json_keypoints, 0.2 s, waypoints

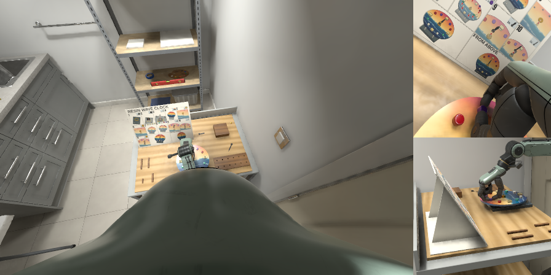R 561 128 57, 0 0 -100, 100 9 0, 2, tips 22 40 128, 24 69 130, 8 53 76, -13 52 68. Base. Camera 99 -3 968, 53 -2 -85, -4 -100 0
{"arm": {"points": [560.5, 128.0, 177.1, 550.1, 126.7, 57.1, 572.0, 128.7, 57.2], "thumb": [22.2, 40.2, 128.0], "index": [24.3, 69.4, 130.3], "middle": [8.4, 53.2, 76.4], "ring": [-13.3, 51.9, 67.9]}, "base": [0.0, 0.0, 0.000]}

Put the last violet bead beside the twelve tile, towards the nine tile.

{"arm": {"points": [560.5, 128.0, 176.0, 551.1, 126.8, 56.0, 571.0, 128.6, 56.1], "thumb": [23.2, 45.2, 127.0], "index": [25.3, 64.4, 128.3], "middle": [8.4, 52.8, 76.7], "ring": [-13.3, 52.0, 67.9]}, "base": [-0.1, 0.0, 0.000]}
